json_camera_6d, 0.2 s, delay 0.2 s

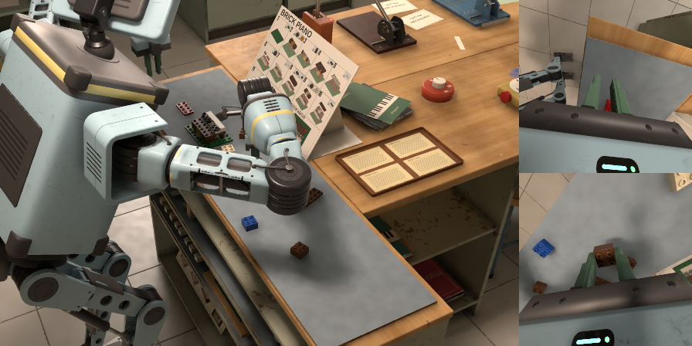R -10 -31 1776, 1 78 62, 1 -62 78, 30. L -328 -318 2136, 0 78 63, 87 -31 38, 18. Base. Camera 1993, 0 -78 -63
{"right": {"position": [-0.010, -0.031, 1.776], "rotation": [-1.000, -0.002, 0.012, 0.011, -0.624, 0.781], "gripper": 0.030}, "left": {"position": [-0.328, -0.318, 2.136], "rotation": [-0.490, -0.550, 0.676, 0.872, -0.308, 0.381], "gripper": 0.018}, "base": [0.000, 0.000, 0.000]}

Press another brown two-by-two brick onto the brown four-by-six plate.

{"right": {"position": [-0.066, -0.085, 1.842], "rotation": [-0.988, 0.102, -0.114, -0.153, -0.624, 0.767], "gripper": 0.000}, "left": {"position": [-0.328, -0.318, 2.136], "rotation": [-0.490, -0.550, 0.677, 0.872, -0.308, 0.380], "gripper": 0.018}, "base": [0.000, 0.000, 0.000]}
